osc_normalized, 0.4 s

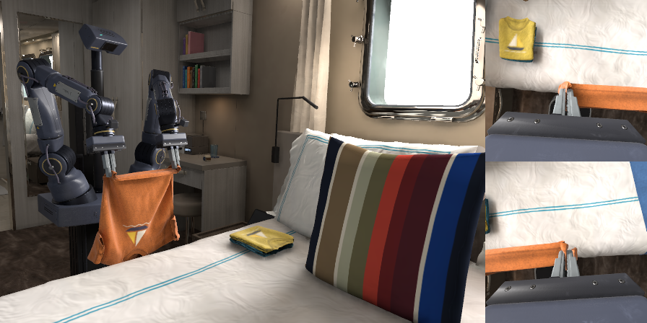R 430 -155 317, 29 1 -96, 3 -100 0, 4. L 423 100 317, 29 1 -96, 3 -100 0, 3. Base. Camera 1556 -658 548, -71 69 -15, 70 72 3

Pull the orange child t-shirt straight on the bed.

[0.401, 0.010, -0.399, -0.005, -0.108, 0.002, 0.99, 0.399, 0.010, -0.393, -0.010, -0.120, -0.001, 1.00, 0.000, 0.000, 0.000]
